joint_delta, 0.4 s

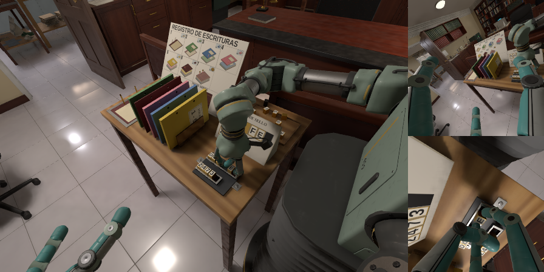R joints 80 8 -77 110 -144 133 148, 385 33 886, -2 -1 -100, 11 99 -1, 31, tips 0 29 102, 19 10 147, -18 10 147. L joints 28 58 30 102 -89 98 -151, 433 389 1175, 54 -84 -7, -84 -54 -3, 142, tips 0 82 147, 71 -41 147, -71 -41 147. Torso joints 290. Camera 211 345 1411, 46 -51 -73, -80 -60 -8

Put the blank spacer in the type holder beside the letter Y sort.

R512500507502509508499502t500500500i500500500m499501500
